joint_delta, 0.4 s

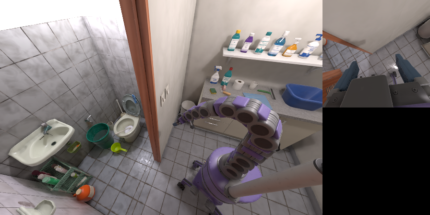R joints 1 2 0 32 5 5 -5, 514 0 1024, 49 0 -87, 0 -100 0, 93. Torso joints 20. Base. Camera 224 487 1785, 49 -48 -73, -72 -69 -3

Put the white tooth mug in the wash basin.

R498500499500501500501500 B514380368
